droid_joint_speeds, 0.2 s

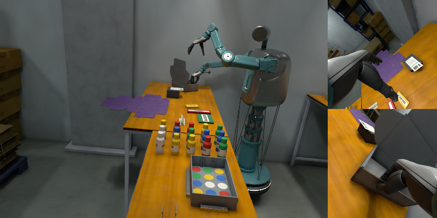R joints 43 64 -48 82 83 -40 -18, 540 -412 60, 10 4 -99, 91 39 11, 0, tips 14 38 124, 19 49 125, 5 52 125. L joints 93 -6 -36 69 26 -114 39, 567 18 415, 0 0 -100, -100 0 0, 96, tips 15 12 123, 21 -106 124, 4 -106 125. Torso joints 377. Base. Camera 665 2050 658, 6 -94 -34, -99 -9 6

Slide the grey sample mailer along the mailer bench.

[0.00, 0.00, 0.00, 0.00, 0.00, 0.00, 0.00, 1.00, -0.020, -0.083, 0.030, -0.002, 0.055, 0.022, 0.000, 0.037, 0.015, 0.00, 0.00, 0.00, 0.00, 0.00, 0.00, 0.00, 0.00, 0.000, 0.000, 0.000, 0.000, 0.000, 0.000, 0.000, 0.000, 0.000, 0.000, 0.000, 0.000, 0.00]
